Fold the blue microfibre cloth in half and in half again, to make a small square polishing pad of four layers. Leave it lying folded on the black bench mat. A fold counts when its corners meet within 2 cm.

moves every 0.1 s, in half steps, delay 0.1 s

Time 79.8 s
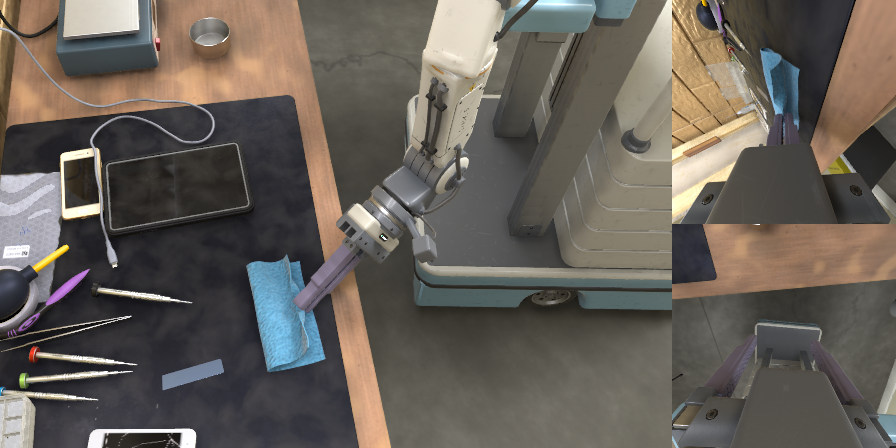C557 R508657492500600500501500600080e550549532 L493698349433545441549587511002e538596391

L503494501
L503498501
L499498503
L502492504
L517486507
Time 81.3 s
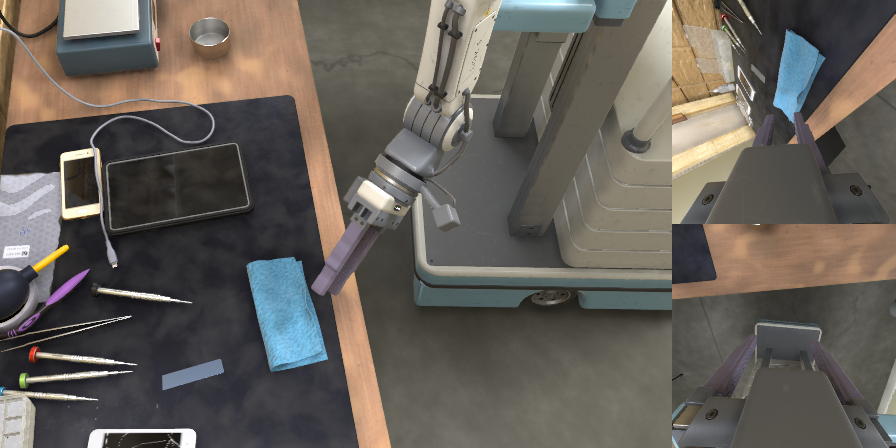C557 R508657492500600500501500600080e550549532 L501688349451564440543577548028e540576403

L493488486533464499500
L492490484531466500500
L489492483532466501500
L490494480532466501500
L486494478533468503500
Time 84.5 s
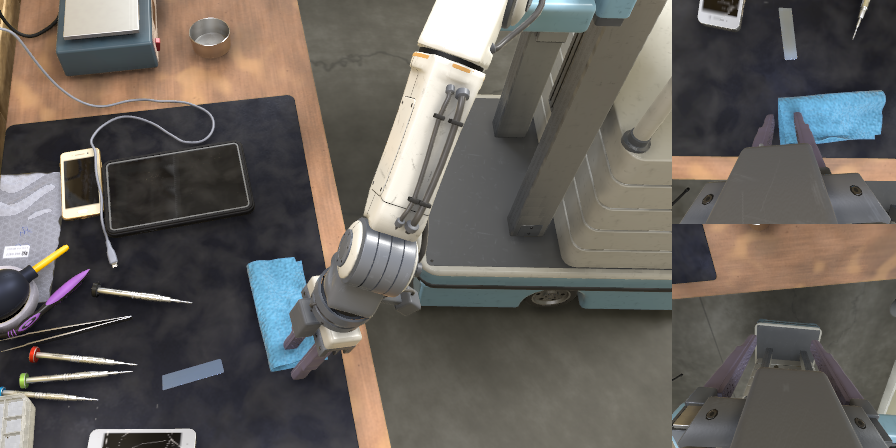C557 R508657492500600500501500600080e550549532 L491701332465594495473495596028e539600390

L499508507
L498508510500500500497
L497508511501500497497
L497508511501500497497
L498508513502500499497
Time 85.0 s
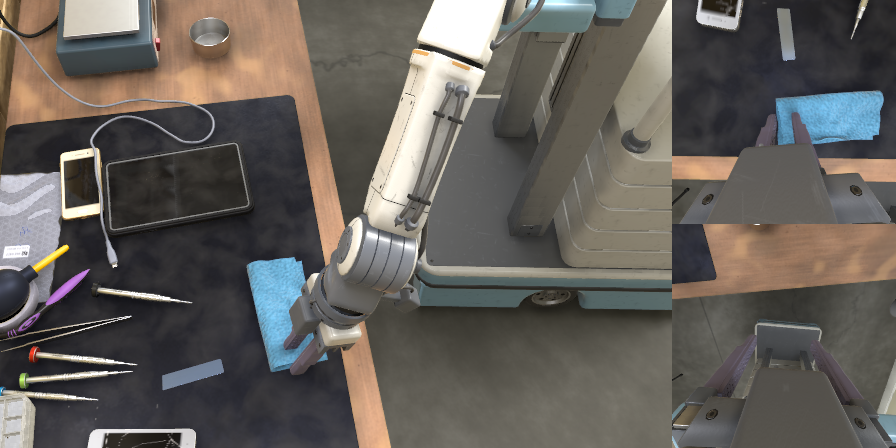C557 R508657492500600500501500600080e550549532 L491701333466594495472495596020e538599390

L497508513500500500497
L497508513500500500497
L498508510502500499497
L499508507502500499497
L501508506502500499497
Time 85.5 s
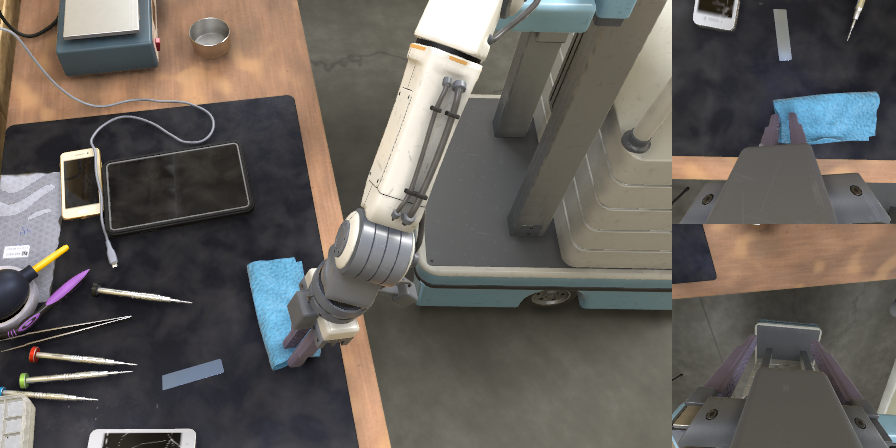C557 R508657492500600500501500600080e550549532 L491701334465594495472495596013e538598391

L500508504502500499497
L500508504502500499497
hold
L501508502500500500497
hold
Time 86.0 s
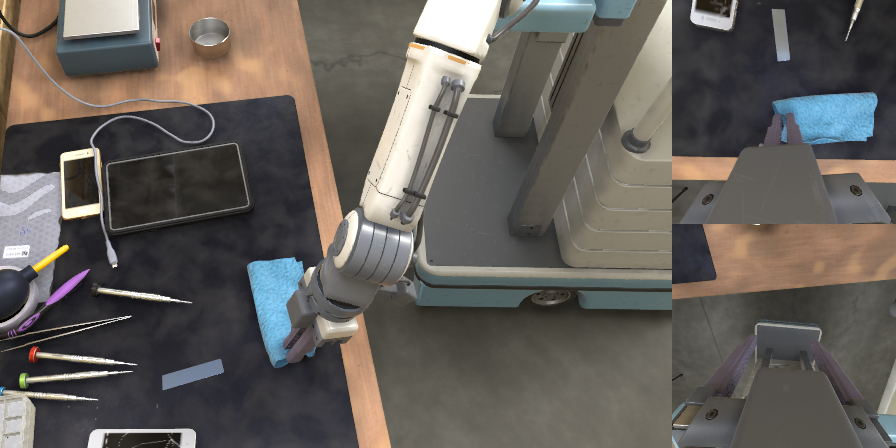C557 R508657492500600500501500600080e550549532 L490701335465594495472495596003e538598391

L501508502500500500505
hold
hold
L500500500500500500500
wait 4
L500502500500500500497
hold
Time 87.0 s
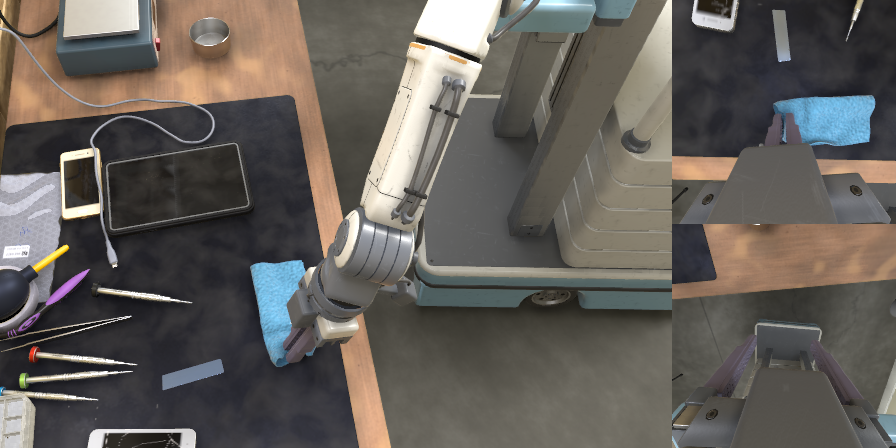C557 R508657492500600500501500600080e550549532 L490701334465594495472495596005e538598391

L499504503
hold
hold
L500504500500500500506
hold
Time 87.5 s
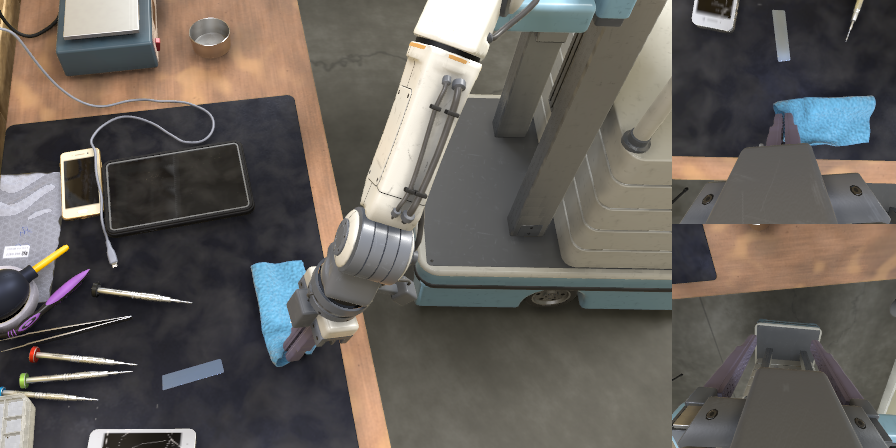C557 R508657492500600500501500600080e550549532 L490701335465594494472495596003e538597391

hold
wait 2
L499490503496502500500
L498476505491502500500
L497460511478504498500
L496452518467504497500
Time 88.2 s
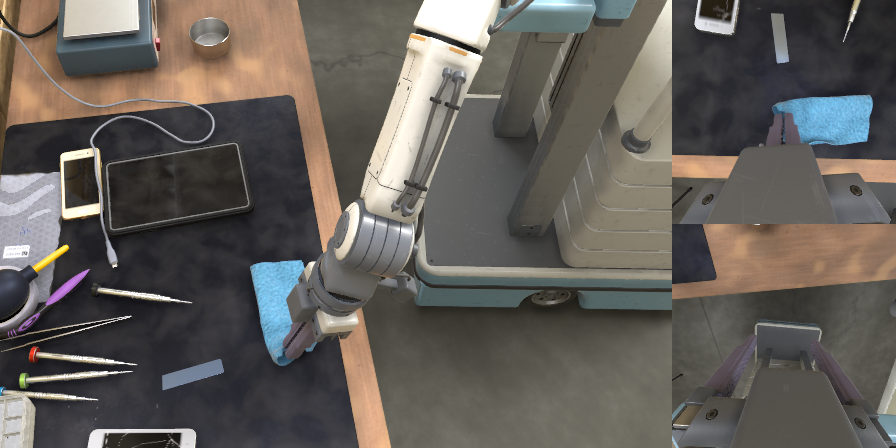C557 R508657492500600500501500600080e550549532 L490698335465593490473500596003e538593393

L493454526459504494500
L493458531456504493500
L493468535455502492500
L495476534457500491500
L498486526469500492500
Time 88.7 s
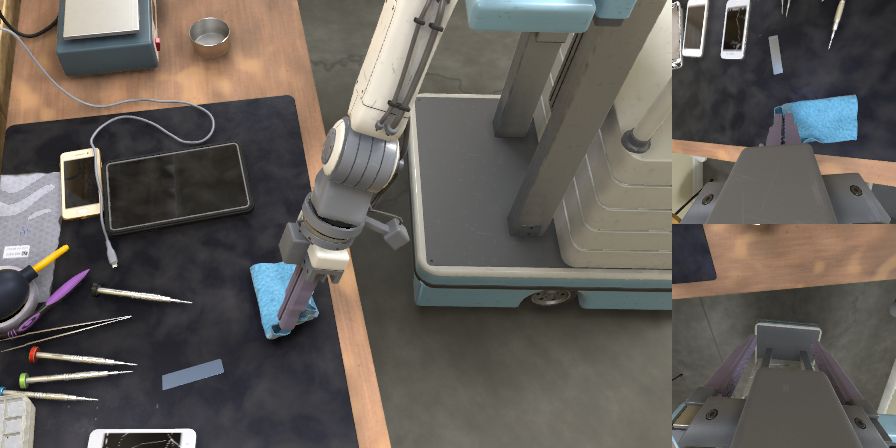C557 R508657492500600500501500600080e550549532 L489690342469587462476532592003e534578405

hold
hold
hold
hold
L496498513485498497500
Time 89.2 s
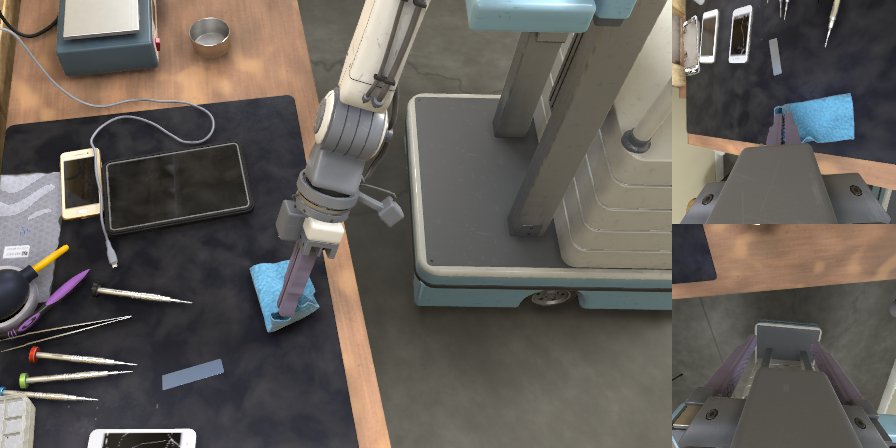C557 R508657492500600500501500600080e550549532 L489689343471585456477539589003e533576407

L494498528471498492500
L493500542459496490500
L495502543455496487500
L495506543455496487500
L494510541456496485500
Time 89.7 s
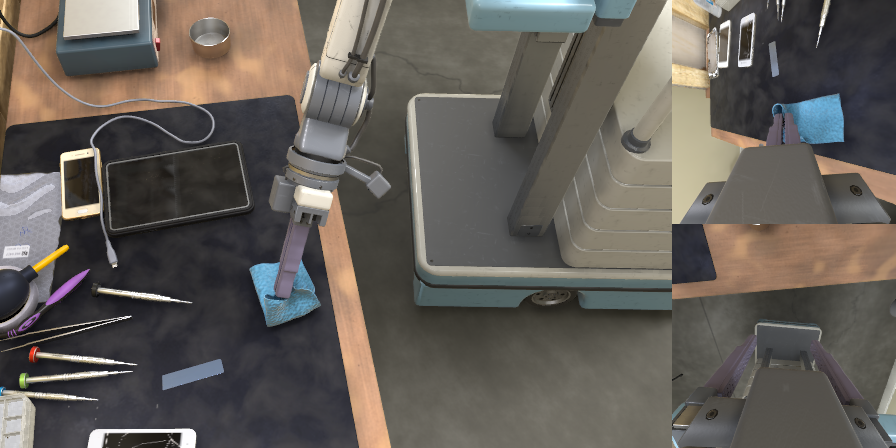C557 R508657492500600500501500600080e550549532 L487689351478572434479562575003e524577415

L493516539456496485500
L493518539456496485500
L493522538461496486500
L493524535469496487500
L494526532479496490500
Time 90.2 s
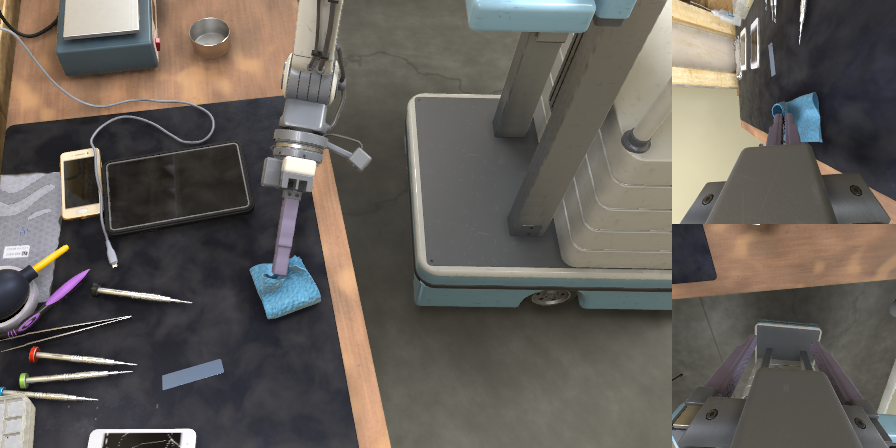C557 R508657492500600500501500600080e550549532 L486694359487551415485583553003e509590422

L496526527487496493500
L497518520
hold
hold
hold
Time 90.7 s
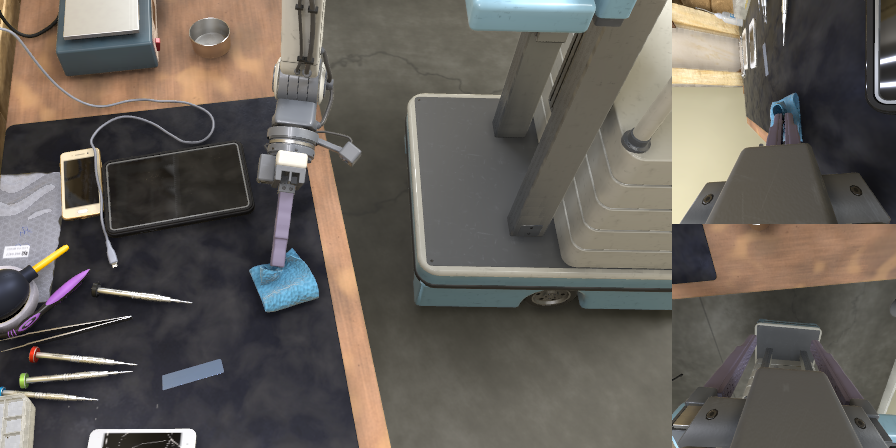C557 R508657492500600500501500600080e550549532 L485697363490547412486587548003e504595425

L499500503
L498500505500500500525
L500496504
L501494502
L503494501
L502490504
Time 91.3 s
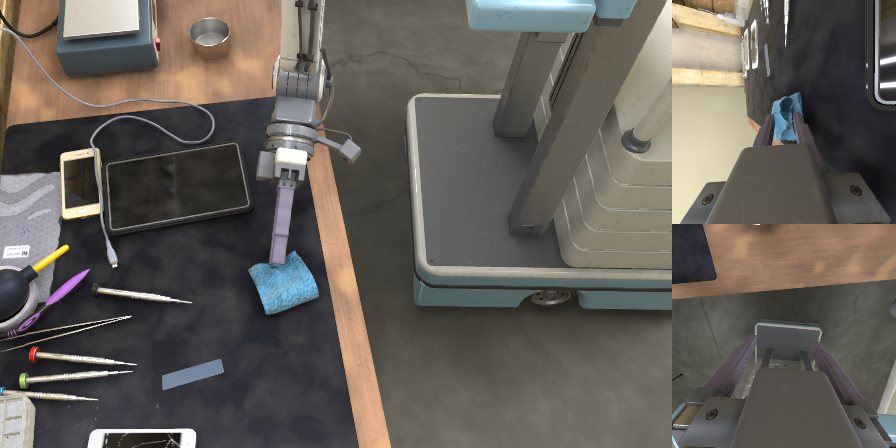C557 R508657492500600500501500600080e550549532 L485696363490546412486587548028e504594426

L498484514
L493480531
L490470541504502498500
L486460548505504497540
L478438550511510494540
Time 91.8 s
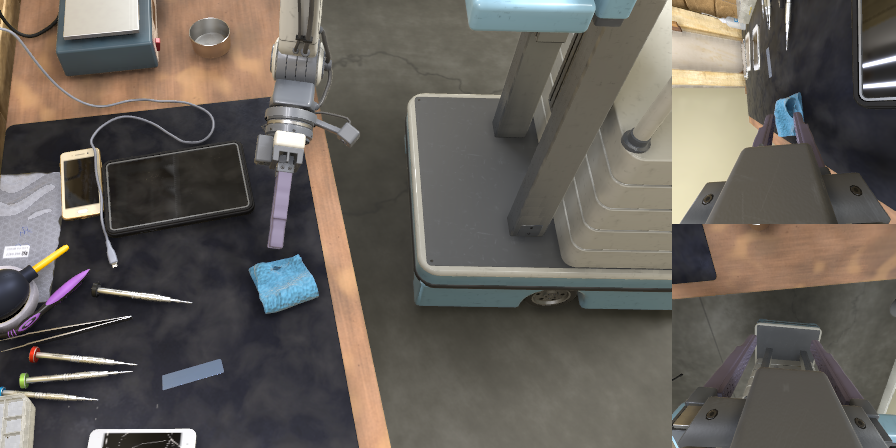C557 R508657492500600500501500600080e550549532 L483691370489548413487586549036e505588431

L469422554513516491540
L457416561517520489514
L449426567519520488500
L450450564516516492500
L459474555512512494500
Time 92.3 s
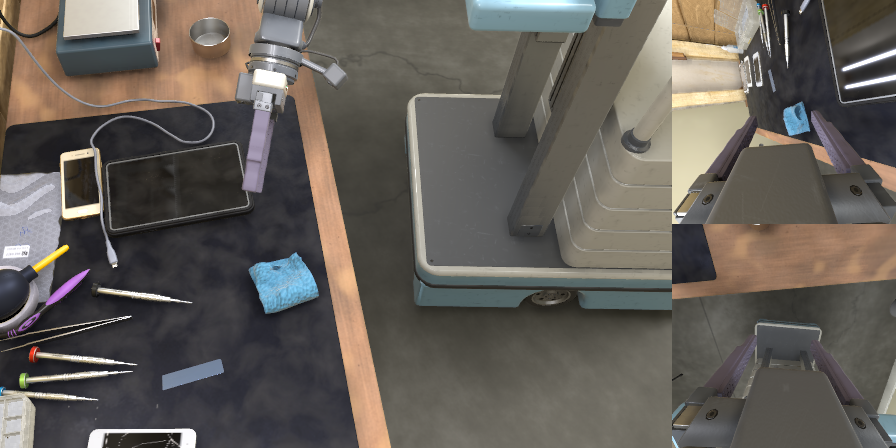C557 R508657492500600500501500600080e550549532 L475675383482559421500580560080e514571442

L473492534507508496500
L488498515
L496500505502502499500
hold
hold
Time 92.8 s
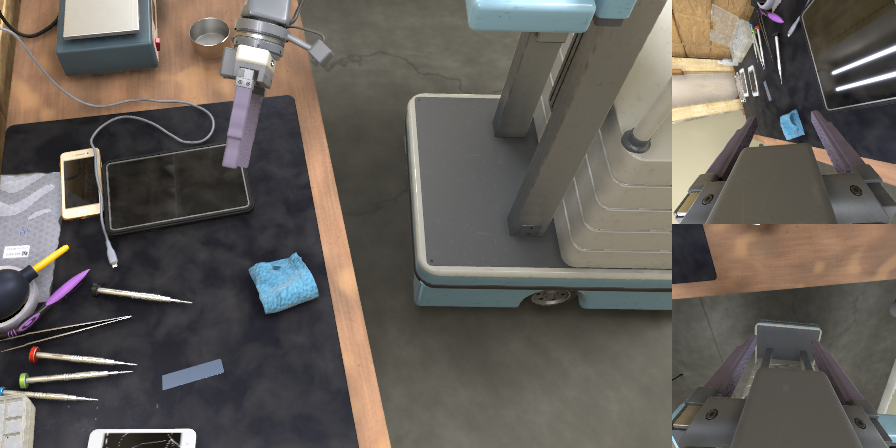C557 R508657492500600500501500600080e550549532 L471674387481562424504578562080e514569444

hold
L505502493507498505460
L508506485514498511460
L510508477522496516460
L509512475525496518500
L511514469531494520500
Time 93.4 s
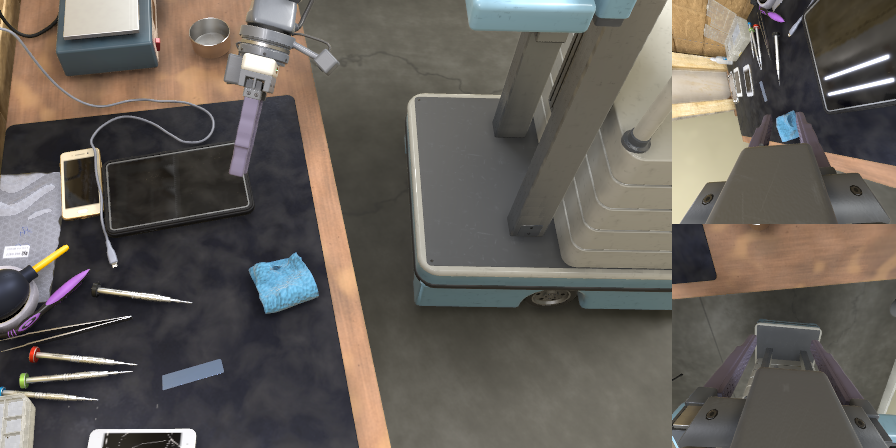C557 R508657492500600500501500600080e550549532 L473676384477568430497571570035e518567440

L512516467533492521500
L514516461538492521500
L514518461538490521500
L516518460540490520500
L516520460541490517500
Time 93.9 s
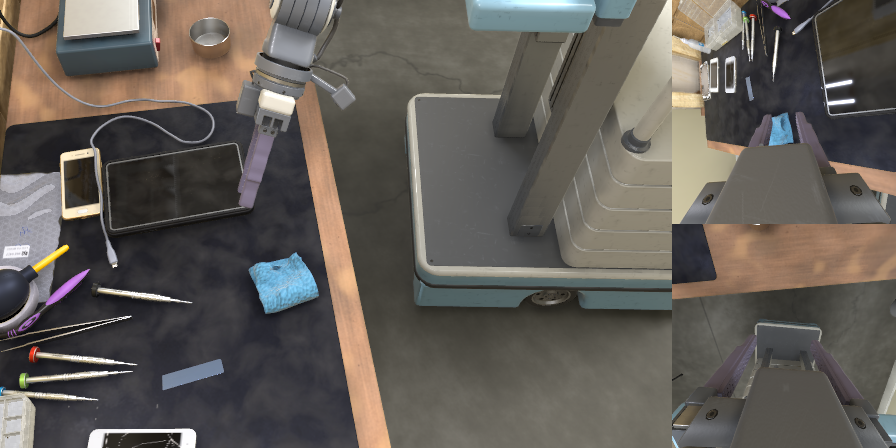C557 R508657492500600500501500600080e550549532 L475680376469580449482548586035e526565429

L516522458542490512500
L516524458543490509500
L515524456544492507500
L515524454543492500500
L518528452543494491500
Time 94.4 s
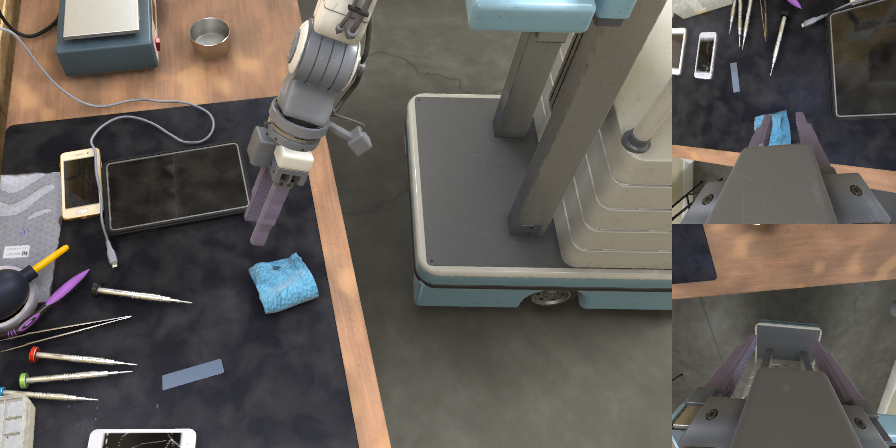C557 R508657492500600500501500600080e550549532 L478685367466590474474517595035e531569416

L521532453540496482500
L521532458535498473500
L517532464527498466500
L513530473520498460500
L510528481512498462500
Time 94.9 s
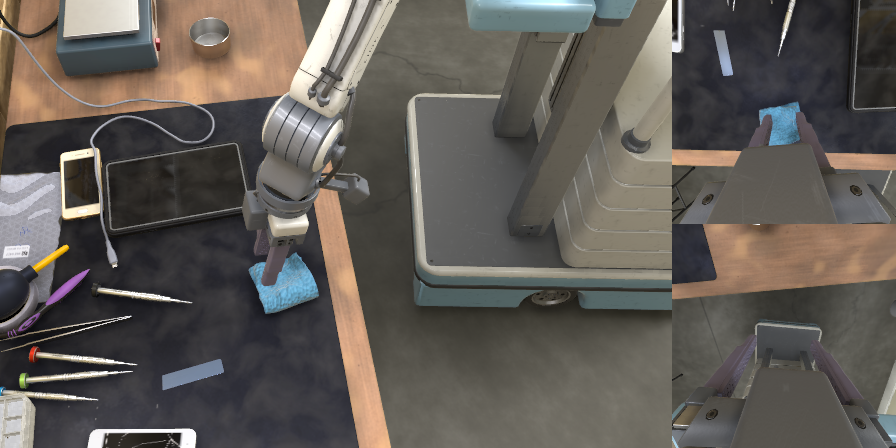C557 R508657492500600500501500600080e550549532 L482692358485599497473499596035e528584405

L506528490507500469500
L503532496502500478500
L499536503
L498538505
L498532505
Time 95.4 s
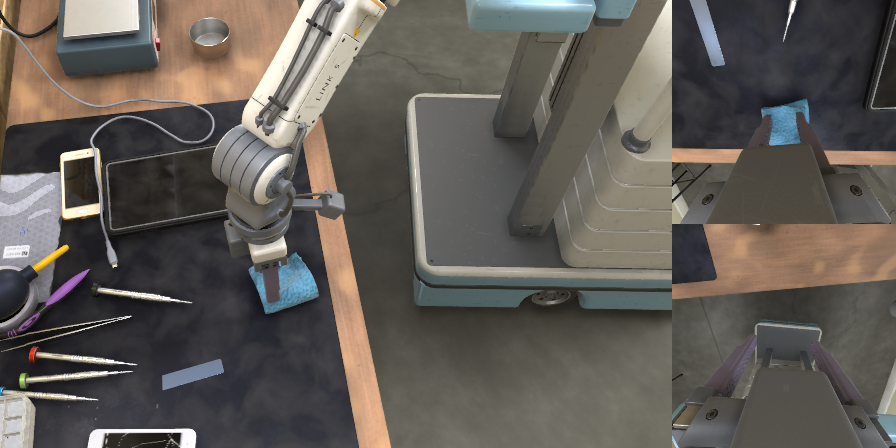C557 R508657492500600500501500600080e550549532 L483699357500600500472500596035e522594403

L499526503
hold
L500504500
L500486500
L503468501
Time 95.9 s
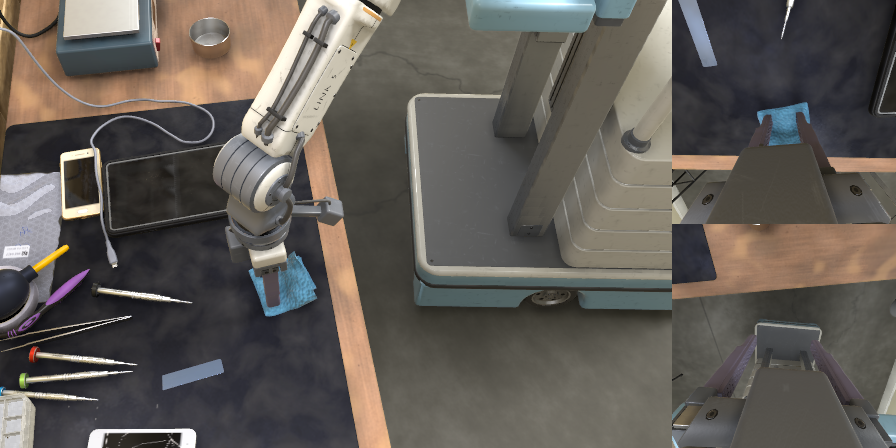C557 R508657492500600500501500600080e550549532 L482701357500600500472500596035e522595403

L511456503
L523456506
L546470510
L562486515
L555510514
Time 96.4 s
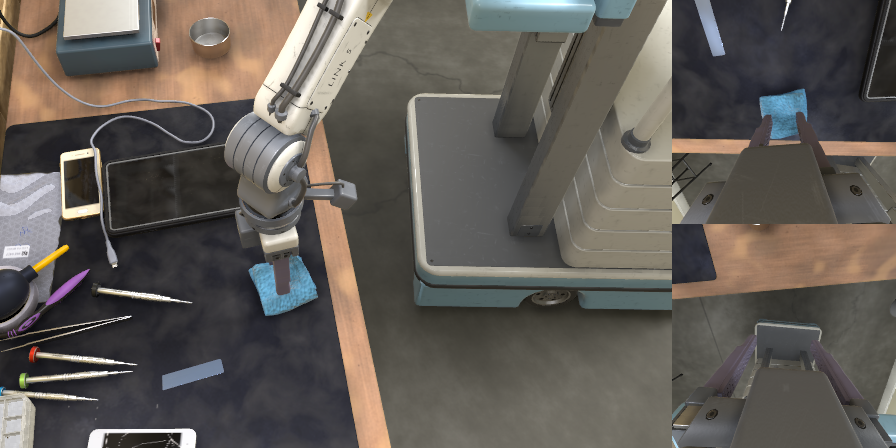C557 R508657492500600500501500600080e550549532 L489694359500600500472500596035e526586405

L532528510
L514538506
L505538504
L502532504
L501526502
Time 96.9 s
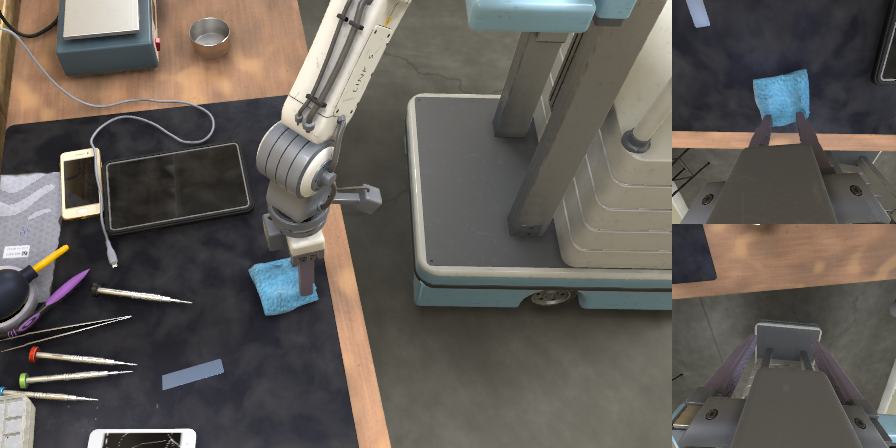C557 R508657492500600500501500600080e550549532 L493700360500600500472500596035e527587403

hold
L500504500
L500488500
L500470500
L498454501
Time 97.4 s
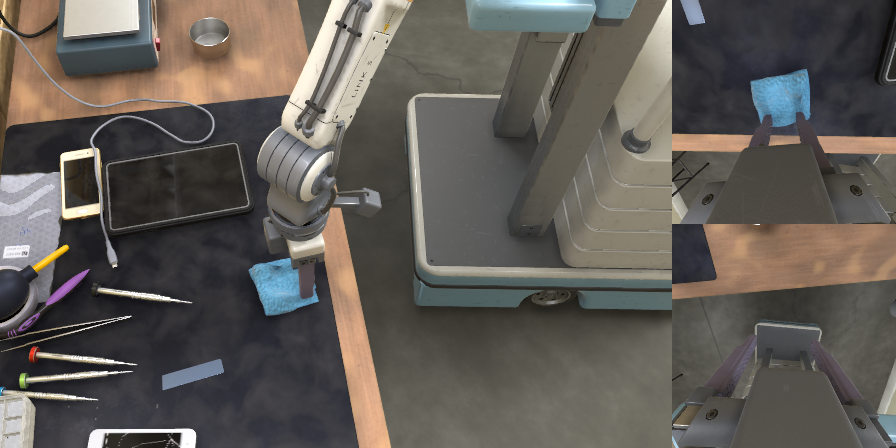C557 R508657492500600500501500600080e550549532 L493700360500600500472500596035e527587403

L498446501500500500540
L493434499500500500540
L489424497500500500540
L484426495500500500512
L487442496
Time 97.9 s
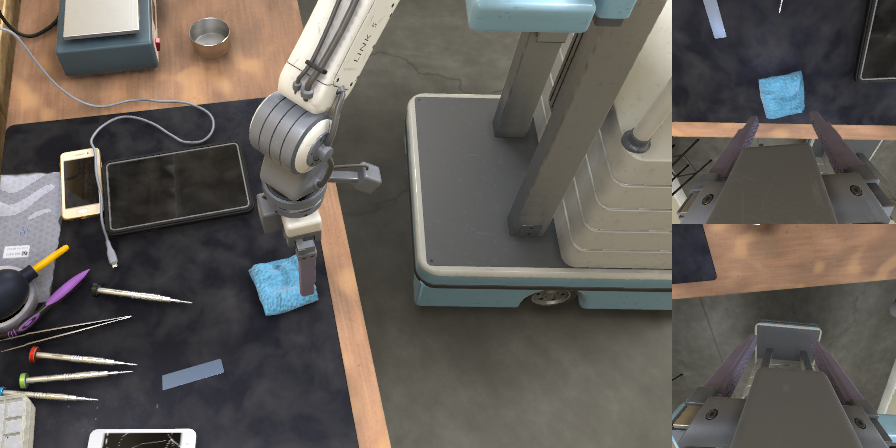C557 R508657492500600500501500600080e550549532 L492686360500600500472500596080e529580407

L489464497
hold
hold
L500498500
hold
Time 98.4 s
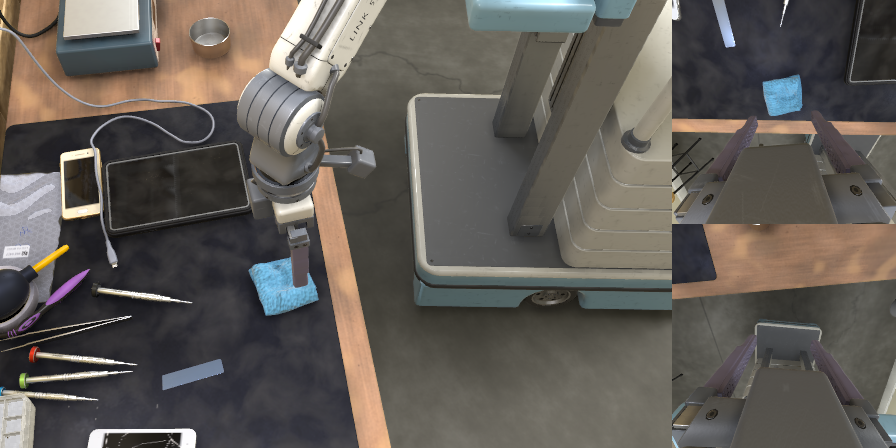C557 R508657492500600500501500600080e550549532 L490681359500600500472500596080e529579408

hold
hold
hold
hold
hold
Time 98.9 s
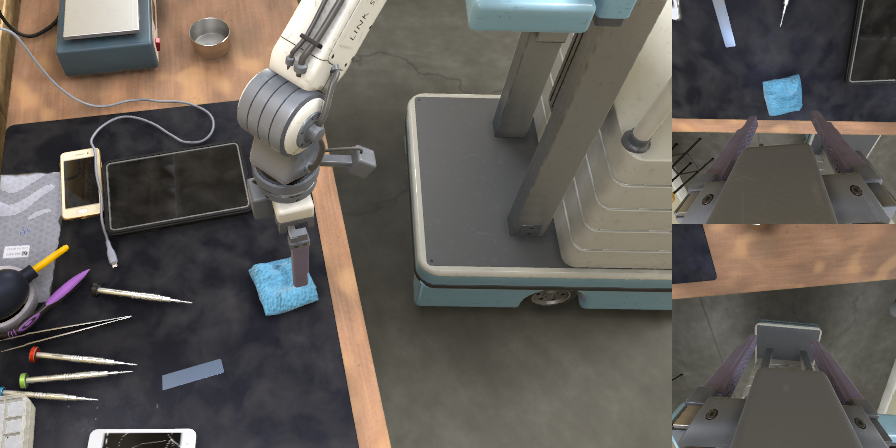C557 R508657492500600500501500600080e550549532 L490681359500600500472500596080e529578408

hold
hold
hold
hold
hold
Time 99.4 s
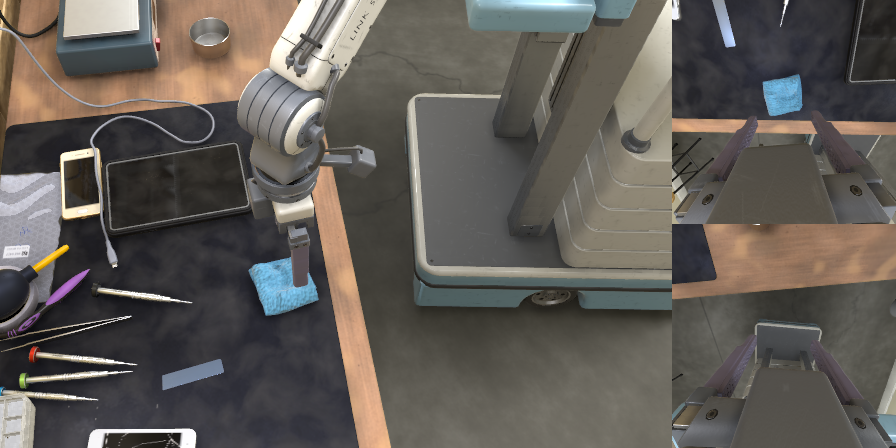C557 R508657492500600500501500600080e550549532 L490681359500600500472500596080e529578408

done
